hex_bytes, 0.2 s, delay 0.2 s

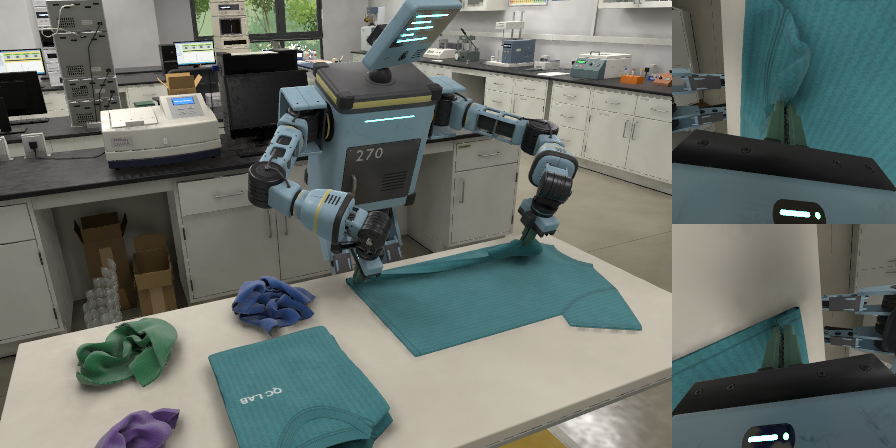R 41 674 1290, -19 85 48, -32 -52 79, 3. L 533 637 1414, -15 91 37, 34 40 -85, 3. Base. Camera 1516, -1 37 93, 100 3 0

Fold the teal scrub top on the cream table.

8037B683C7A680C7E9FCD7FA8B78E281A80D7F9FF3800800800
